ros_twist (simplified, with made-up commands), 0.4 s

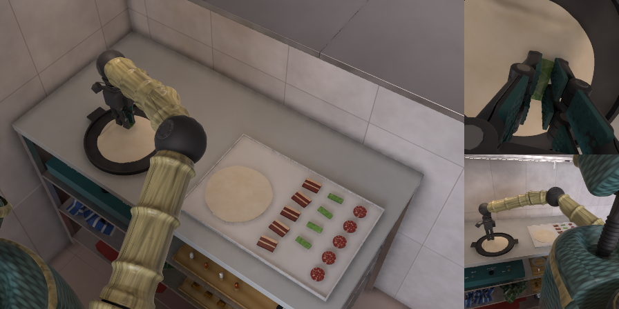R 755 343 56, -1 -1 -100, 100 3 -1, 13. Camera -16 -600 1340, 51 35 -78, 55 -83 -1

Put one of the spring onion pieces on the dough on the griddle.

twist: {linear: {x: 0.006, y: 0.025, z: -0.060}, angular: {x: -0.02, y: 0.00, z: -0.01}}
gripper: {position: 0.011}
